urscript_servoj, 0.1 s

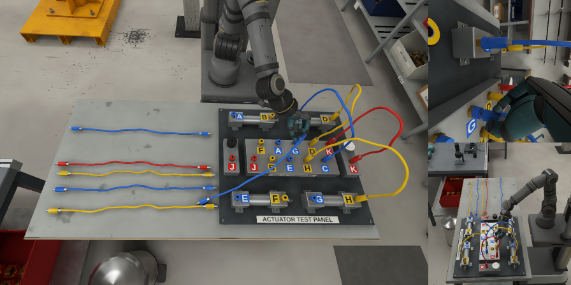R joints 12 3 31 122 69 38 -154, 440 235 909, 61 19 -77, -29 96 0, 6, tips 11 27 104, 14 52 105, 5 38 53. Torso joints 429. Base. Camera 755 -71 1482, -45 4 -89, -2 100 5
servoj([0.2179, 0.0560, 0.5459, 2.1265, 1.2089, 0.6559, -2.6904])
rq_move(236)
set_thumb([0.011, 0.027, 0.104])
set_index([0.014, 0.052, 0.105])
set_middle([0.005, 0.038, 0.053])
set_torso([0.429])
set_base([0.000, 0.000, 0.0000])

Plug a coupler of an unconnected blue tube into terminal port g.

servoj([0.2202, 0.0175, 0.5422, 2.1232, 1.1864, 0.6835, -2.6460])
rq_move(219)
set_thumb([0.012, 0.023, 0.104])
set_index([0.013, 0.056, 0.105])
set_middle([0.005, 0.037, 0.055])
set_base([0.000, 0.000, 0.0001])
